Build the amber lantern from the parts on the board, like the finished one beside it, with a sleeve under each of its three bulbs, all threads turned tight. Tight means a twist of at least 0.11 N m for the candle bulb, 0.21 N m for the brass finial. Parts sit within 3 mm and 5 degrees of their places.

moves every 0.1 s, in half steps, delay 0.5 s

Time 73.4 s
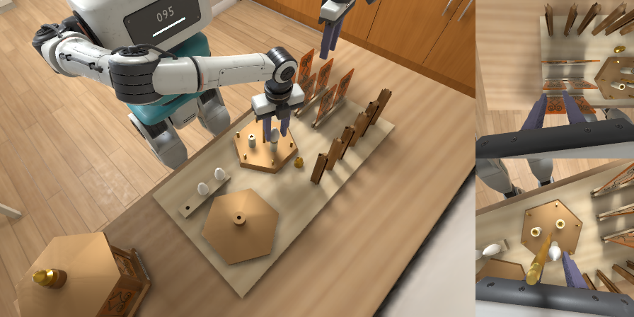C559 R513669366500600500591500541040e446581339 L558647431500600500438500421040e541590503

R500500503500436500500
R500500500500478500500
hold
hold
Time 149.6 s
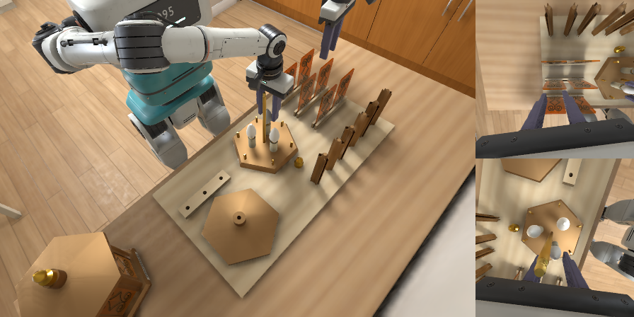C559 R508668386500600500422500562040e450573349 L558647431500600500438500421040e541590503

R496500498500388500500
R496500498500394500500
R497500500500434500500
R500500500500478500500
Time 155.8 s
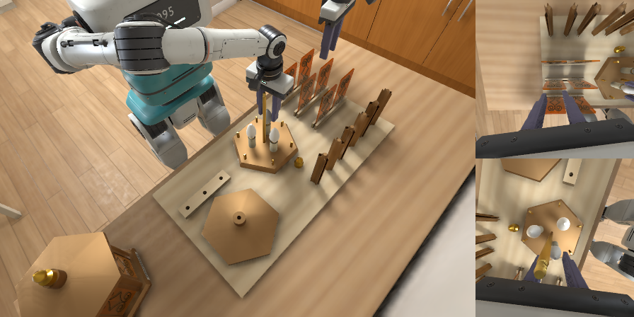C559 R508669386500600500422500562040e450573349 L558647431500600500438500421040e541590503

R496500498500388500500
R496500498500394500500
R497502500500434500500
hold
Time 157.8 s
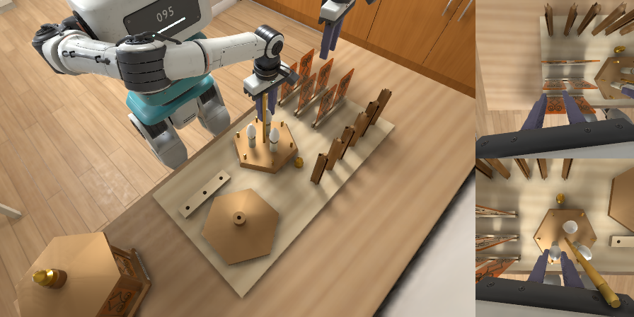C559 R506669387499600500419499441031e449579344 L558647431500600500438500421040e541590503

R503500497500606500500
R502500499500564500500
R500500500500522500500
hold
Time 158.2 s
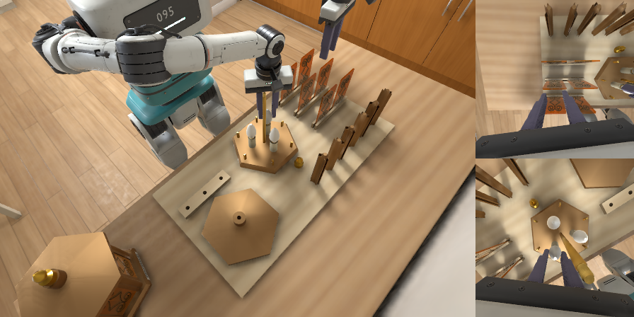C559 R507669387500600500400500505031e449577346 L558647431500600500438500421040e541590503

hold
R500500500500500500510
R500500500500500500509
hold
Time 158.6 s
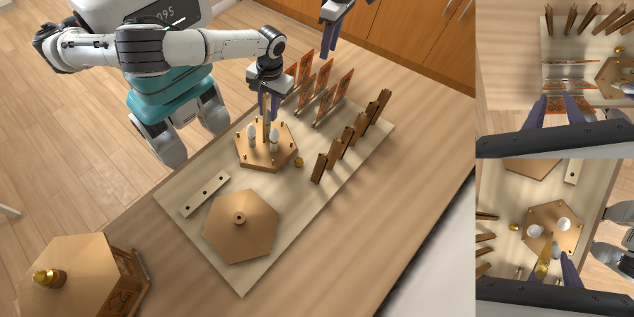C559 R508669387500600500421500562031e450574348 L558647431500600500438500421040e541590503

hold
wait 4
R500500500500492500500
R497500500500452500500
R496500501500408500500
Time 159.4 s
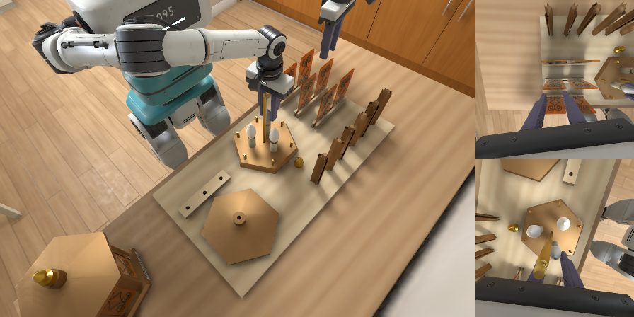C559 R508669387500600500422500562038e450574348 L558647431500600500438500421040e541590503

R496500501500390500500
R494500500500388500500
R496500498500386500500
R496500498500394500500
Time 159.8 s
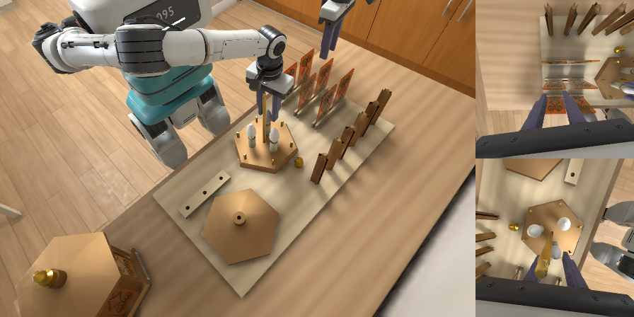C559 R508669387500600500417500556040e450574348 L558647431500600500438500421040e541590503

R497500500500434500500
hold
hold
hold
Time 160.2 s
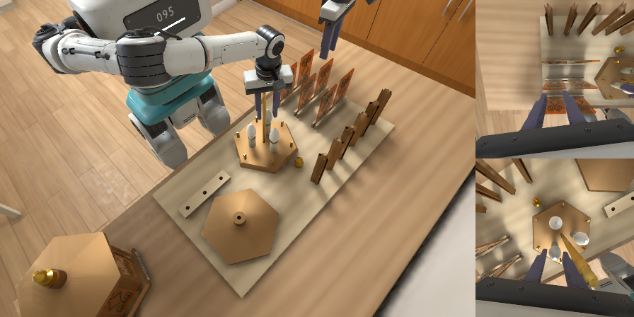C559 R507669387499600500403499477040e449577346 L558647431500600500438500421040e541590503

R500500500500500500488
hold
hold
hold
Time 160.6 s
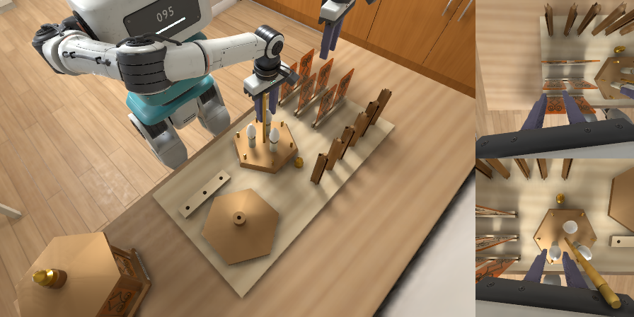C559 R506669387499600500420499440040e449580344 L558647431500600500438500421040e541590503

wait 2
R503500500500526500500
R504500502500572500496
R504500502499604498500e503480513
R506500500499612498500
R504500499500612500500
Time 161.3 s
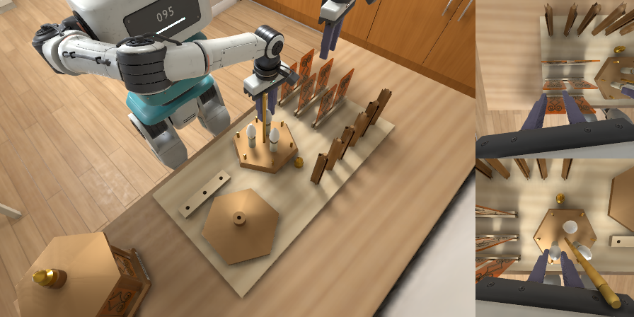C559 R506669387499600500420499440031e449580344 L558647431500600500438500421040e541590503

R504500499500614500500
R503500497500588500500
R502500499500542500500
hold
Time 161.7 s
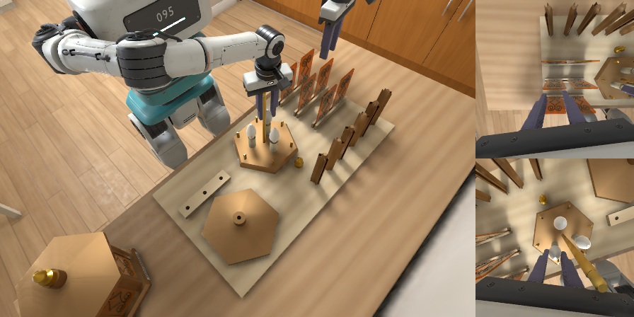C559 R507669387500600500401500483031e449577346 L558647431500600500438500421040e541590503

hold
R500500500500500500510
hold
hold
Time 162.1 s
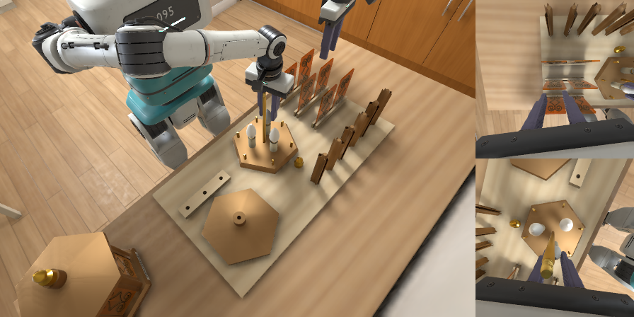C559 R508669387500600500419499558031e450574348 L558647431500600500438500421040e541590503

hold
hold
hold
R498500501500490500500
R497500500500450500500
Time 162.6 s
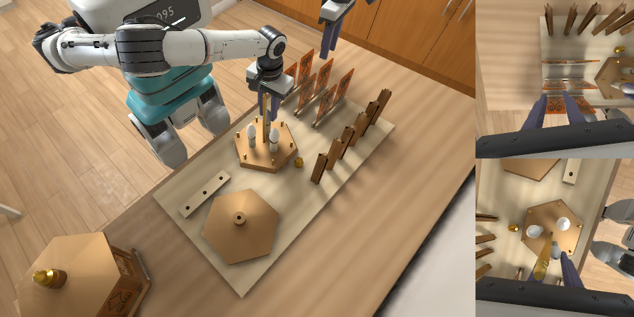C559 R508669387500600500422499562033e450574348 L558647431500600500438500421040e541590503

R496500501500410500500
R496500501499392498500
R496500501500386500500
R496500498500386500500
R496500498500394500500
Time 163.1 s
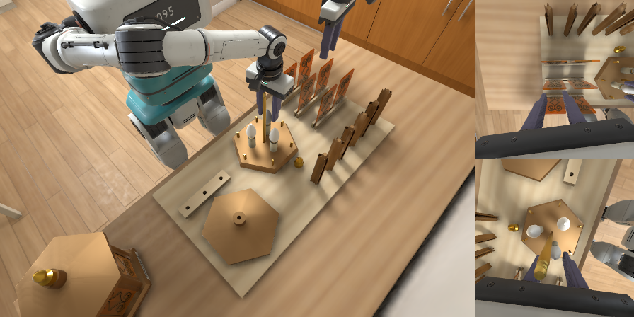C559 R508669387500600500420499560041e450574348 L558647431500600500438500421040e541590503

R497500500500436500500
R499500498500478500500
R500500500
hold
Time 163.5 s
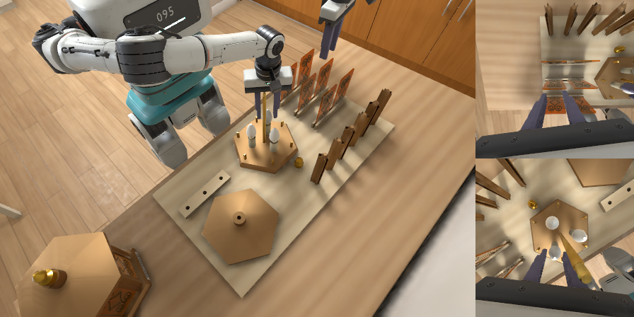C559 R507669387500600500401500487041e449577346 L558647431500600500438500421040e541590503

R500500500500502500487
R500500500
hold
hold
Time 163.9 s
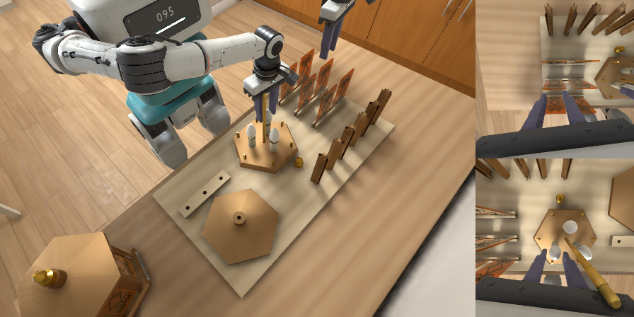C559 R506669386500600500420500440041e449579344 L558647431500600500438500421040e541590503

R500500500500508500500
R503500500500548500500
R504500502500590500496
R506500500500610500500e503478516
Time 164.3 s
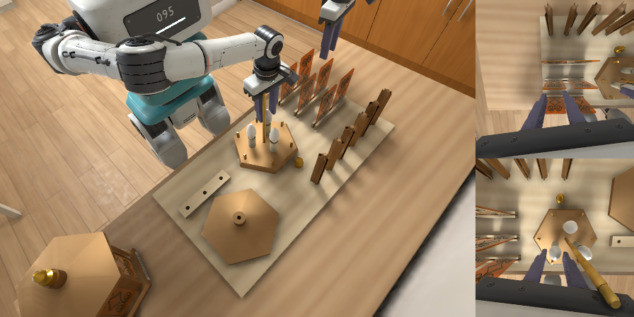C559 R506669387500600500420500440041e449579344 L558647431500600500438500421040e541590503

R506500500500614500500
R504500499498614501500
R504500499498606501500
R502500499500564500500
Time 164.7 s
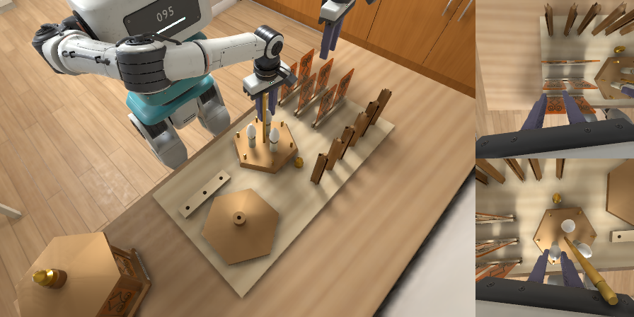C559 R507669387500600500411500454031e449579344 L558647431500600500438500421040e541590503

R500500500500522500500
hold
hold
R500500500500500500510
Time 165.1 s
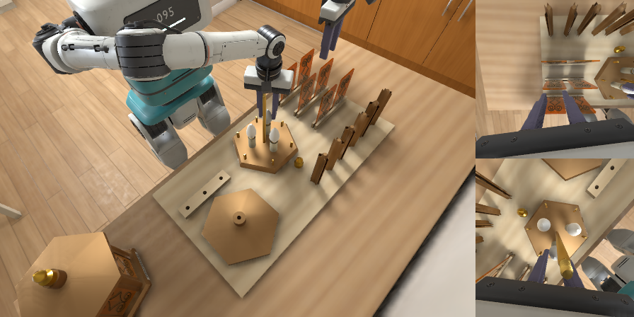C559 R508669387500600500407500537031e449574348 L558647431500600500438500421040e541590503

hold
hold
hold
hold
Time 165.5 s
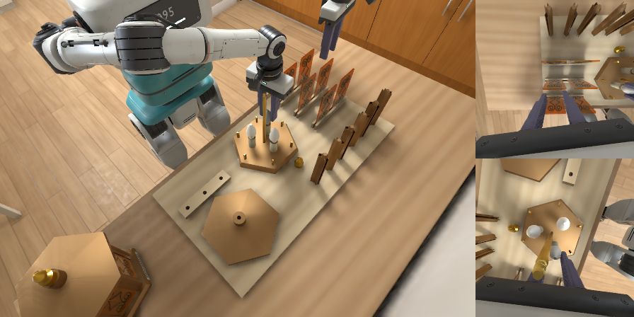C559 R508669386500600500422500562031e450573349 L558647431500600500438500421040e541590503

hold
R500500500500492500500
R497500500500450500500
R496500501500408500500
R494500502500390500500
R496500501500388500500
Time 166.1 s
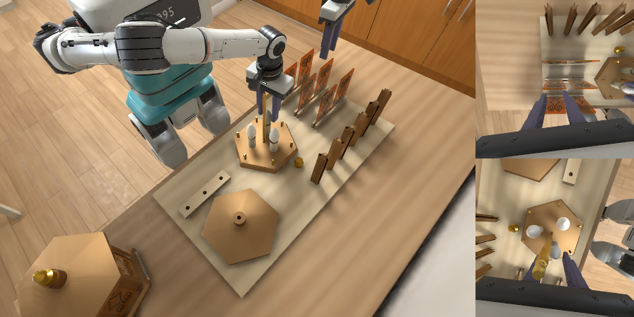C559 R508669387500600500422500562041e450573349 L558647431500600500438500421040e541590503

R496500498500386500500
R496500498500394500500
R497502500500436500500
R500500500500478500500
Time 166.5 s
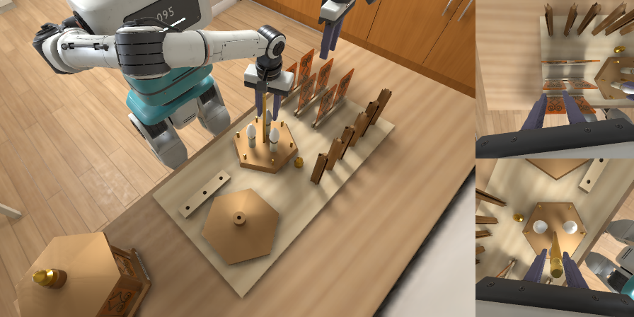C559 R508669387500600500405500530041e449575347 L558647431500600500438500421040e541590503

hold
hold
R500500500500502500487
hold
